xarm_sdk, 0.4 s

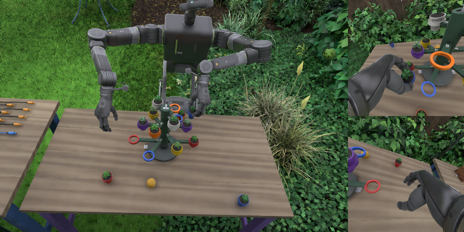R 632 -381 144, 7 20 -98, 94 -33 0, 60, tips 15 9 125, 24 84 126, 7 84 126, -10 41 66, -22 39 59. L 563 20 192, 17 -37 -91, -92 -40 -1, 41, tips 15 -17 124, 23 -73 125, 6 -73 125, -10 -42 56, -22 -41 51. Base. Camera 1329 -135 998, -67 5 -74, 0 100 7
right.set_servo_cartesian([631.9, -380.7, 143.7, 179.9, -12.2, 70.5])
right.set_gripper_position(535)
right.move_thumb(15.1, 8.9, 124.7)
right.move_index(24.2, 84.4, 125.6)
right.move_middle(6.6, 84.2, 125.7)
right.move_ring(-9.8, 40.6, 65.7)
right.move_little(-21.5, 39.3, 59.2)
left.set_servo_cartesian([562.8, 19.8, 192.3, -179.6, -24.2, -66.8])
left.set_gripper_position(360)
left.move_thumb(15.4, -17.4, 124.3)
left.move_index(23.5, -72.7, 125.3)
left.move_middle(6.0, -73.3, 125.3)
left.move_ring(-10.4, -42.2, 56.2)
left.move_little(-21.8, -41.4, 50.8)
base.move(0.0, 0.0, 0.0)

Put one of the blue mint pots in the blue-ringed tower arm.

right.set_servo_cartesian([632.0, -380.9, 142.9, 179.9, -12.1, 70.5])
right.set_gripper_position(536)
right.move_index(24.2, 84.6, 125.6)
right.move_middle(6.6, 84.4, 125.8)
right.move_ring(-9.8, 40.4, 65.0)
right.move_little(-21.1, 39.4, 58.8)
left.set_servo_cartesian([546.7, -45.6, 179.8, -179.9, -24.3, -69.7])
left.set_gripper_position(231)
left.move_thumb(16.2, -29.8, 122.4)
left.move_index(22.8, -67.4, 124.4)
left.move_middle(6.0, -66.4, 123.4)
left.move_ring(-10.1, -42.1, 56.4)
left.move_little(-21.4, -41.4, 50.7)
base.move(0.1, -0.1, 0.0)
